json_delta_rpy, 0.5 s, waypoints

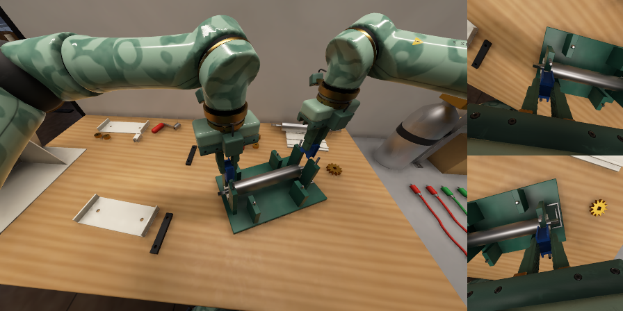R 511 -172 167, -1 0 -100, 40 -92 0, 19. L 416 38 171, 0 0 -100, 41 -91 0, 19. Base. Head 5 47. Camera 194 6 444, 68 6 -73, 8 -100 0

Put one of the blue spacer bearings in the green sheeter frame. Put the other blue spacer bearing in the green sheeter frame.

{"right": {"position": {"x": -1.6, "y": -0.3, "z": -17.8}, "grip": 0.11}, "left": {"position": {"x": 0.3, "y": -1.5, "z": -15.4}, "rotation": {"roll": 0.2, "pitch": -0.2, "yaw": -0.2}, "grip": 0.12}, "base": {"forward": 0.1, "left": 0.0, "turn_left": 0.0}}
